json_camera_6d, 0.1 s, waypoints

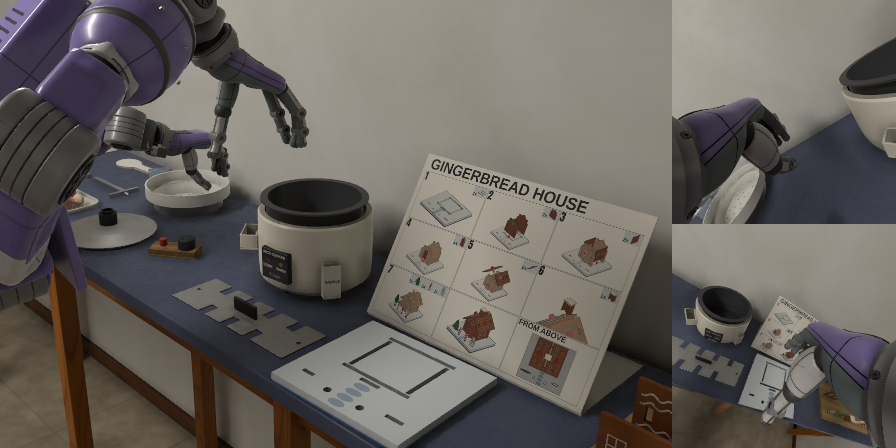R -112 -109 1089, -1 93 37, 81 -21 55, 96, tips 15 -12 123, 21 106 124, 4 106 125, -13 107 122. L -246 -95 1629, 32 73 60, -65 63 -42, 28, tips 15 -25 125, 21 -68 125, 4 -69 126, -13 -69 121. Base. Camera 678, 1 -93 -37
{"right": {"position": [-0.112, -0.109, 1.089], "rotation": [-0.588, -0.308, 0.748, 0.809, -0.213, 0.549], "gripper": 0.096, "thumb": [0.015, -0.012, 0.123], "index": [0.021, 0.106, 0.124], "middle": [0.004, 0.106, 0.125], "ring": [-0.013, 0.107, 0.122]}, "left": {"position": [-0.246, -0.095, 1.629], "rotation": [0.691, 0.257, -0.676, -0.649, 0.632, -0.423], "gripper": 0.028, "thumb": [0.015, -0.025, 0.125], "index": [0.021, -0.068, 0.125], "middle": [0.004, -0.069, 0.126], "ring": [-0.013, -0.069, 0.121]}, "base": [0.000, 0.000, 0.000]}

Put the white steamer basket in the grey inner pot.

{"right": {"position": [-0.112, -0.109, 1.089], "rotation": [-0.588, -0.307, 0.748, 0.809, -0.211, 0.549], "gripper": 0.096, "thumb": [0.015, -0.012, 0.123], "index": [0.021, 0.106, 0.124], "middle": [0.004, 0.106, 0.125], "ring": [-0.013, 0.107, 0.122]}, "left": {"position": [-0.296, -0.094, 1.705], "rotation": [0.878, 0.176, -0.445, -0.437, 0.671, -0.599], "gripper": 0.028, "thumb": [0.015, -0.026, 0.124], "index": [0.021, -0.068, 0.126], "middle": [0.004, -0.068, 0.125], "ring": [-0.013, -0.069, 0.121]}, "base": [0.000, 0.000, -0.001]}
